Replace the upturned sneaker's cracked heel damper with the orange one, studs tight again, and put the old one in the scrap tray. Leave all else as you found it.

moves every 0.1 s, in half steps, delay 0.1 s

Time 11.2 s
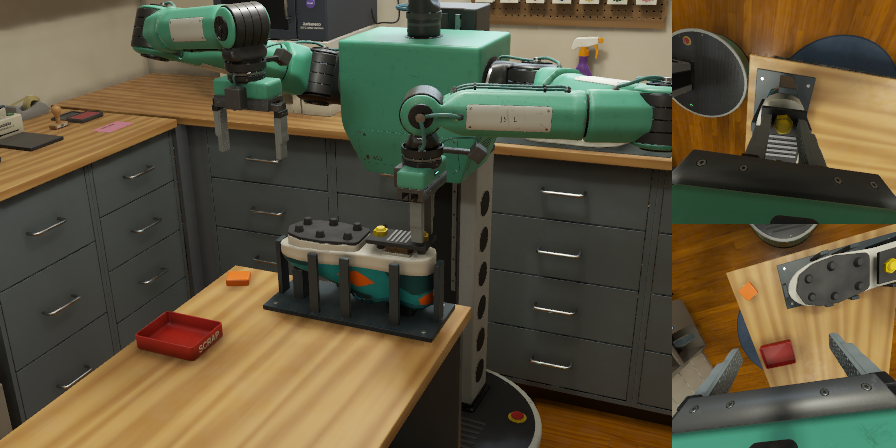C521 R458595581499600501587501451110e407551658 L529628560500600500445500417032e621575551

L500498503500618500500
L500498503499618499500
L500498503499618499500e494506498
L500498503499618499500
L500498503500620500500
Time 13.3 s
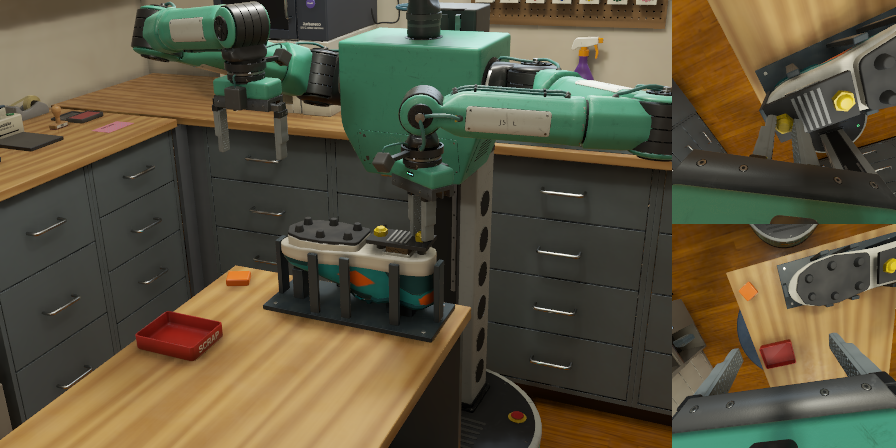C521 R458595581499600501587501451110e407551658 L529628560500600500440500580021e621579550

L500498503500380503500
L501498501500380503500
L501498501500380503500e501494501
L500498500500382503500
L500498500500380503500e501490501
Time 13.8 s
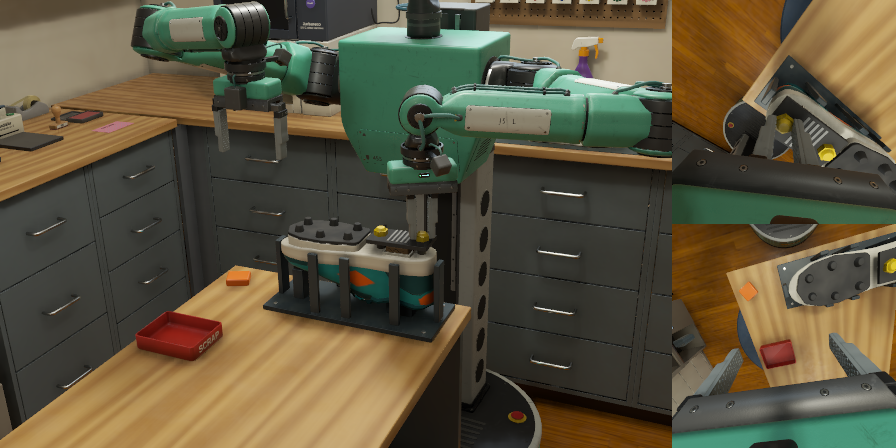C521 R458595581499600501587501451110e407551658 L529628560501600500401501484021e621577550

L501498501500380503500
L501498501499380501500
L501498501499380501500e499490501
L501498501499382501500
L501498501499382501500
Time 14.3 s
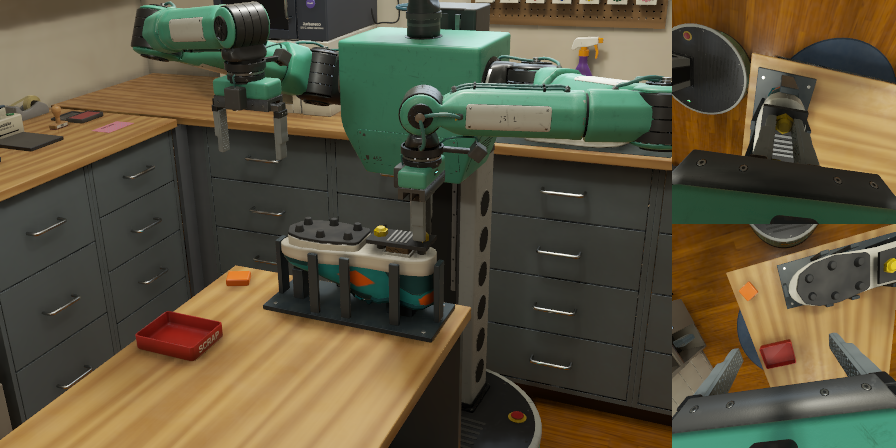C521 R458595581499600501587501451110e407551658 L529628560500600500469500405021e621574551

L501498501501382501500e497494500
L501498501501380501500
L501498501499380501500e499488501
L501498501499382501500
L501498501499382501500
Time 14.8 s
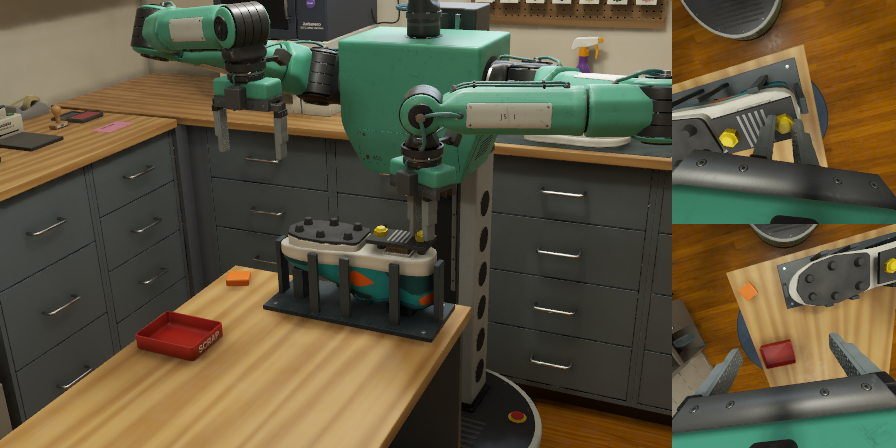C521 R458595581499600501587501451110e407551658 L529628560500600500570500429021e622572551

L501498501500380500500e497492500
L501498501500380500500
L501498501499380501500e500484503
L501498501499382501500
L501498501499384501500
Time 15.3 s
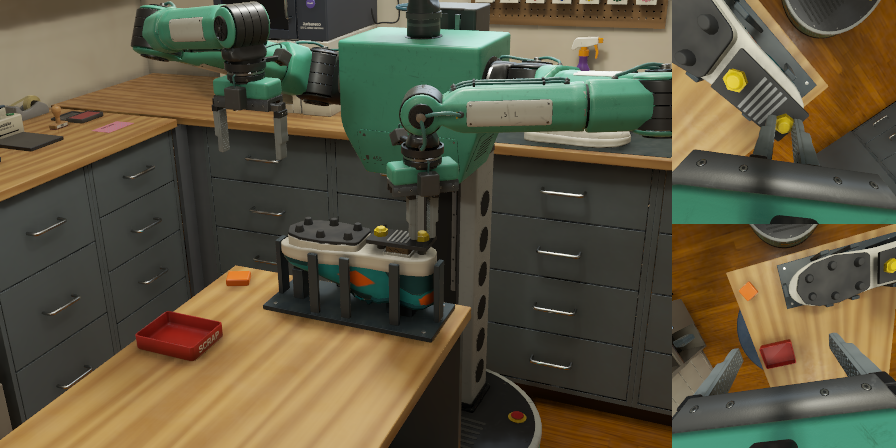C521 R458595581499600501587501451110e407551658 L529628560500600501596500529021e622569552

L501498501500420500500
L501498501500466500500
hold
hold
L501498501497500500511
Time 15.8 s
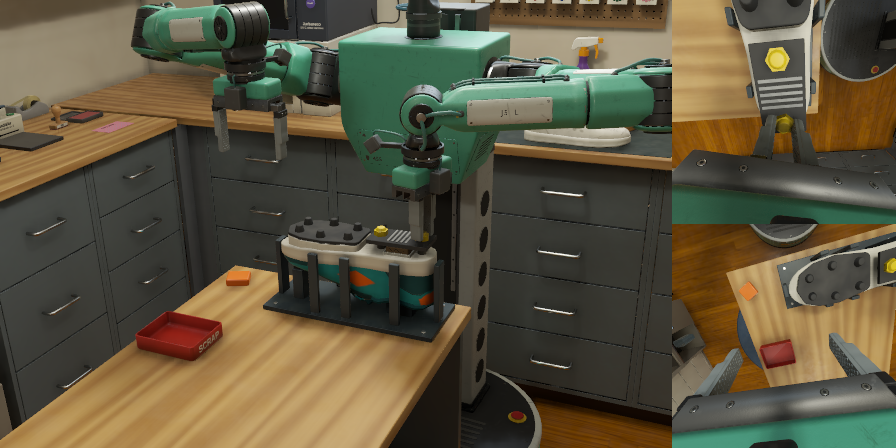C521 R458595581499600501587501451110e407551658 L529628560500600501564499577021e622568552

hold
L500498503500502500500
L500498503
L500498503500504500500
L500498503500538500500e496500499
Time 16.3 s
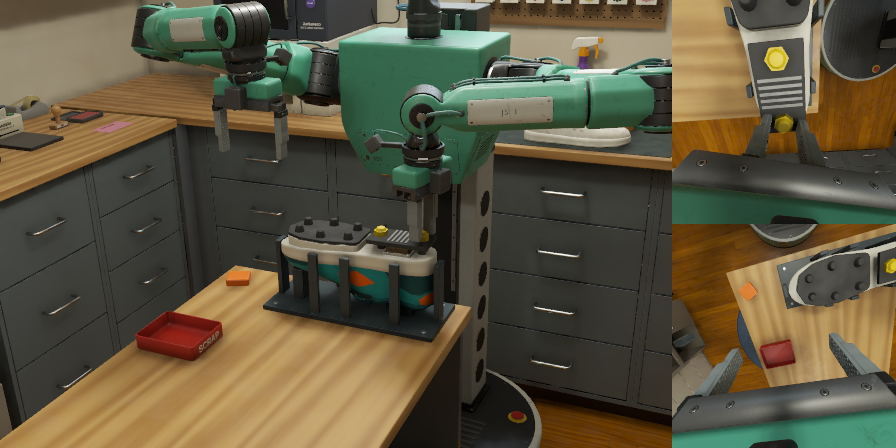C521 R458595581499600501587501451110e407551658 L529628560500600500565500576032e622568552

L499498501500584500500
L499498501499612499500
L500500503499618499500e497508497
L500500503500618500500
L500498503500620500500
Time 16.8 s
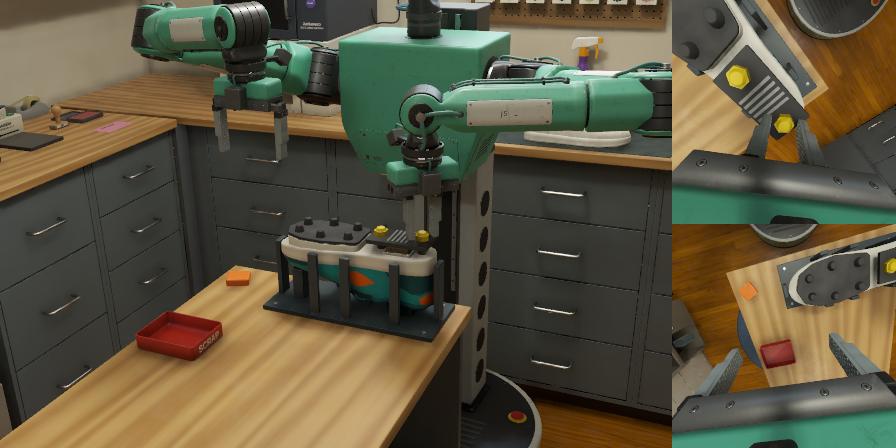C521 R458595581499600501587501451110e407551658 L529628560500600500599500514032e622570551

L500498503499618499500
L500498503499620499500e494508498
L500498503499620499500
L499498501500620500500
L500498503500620497500e497506497
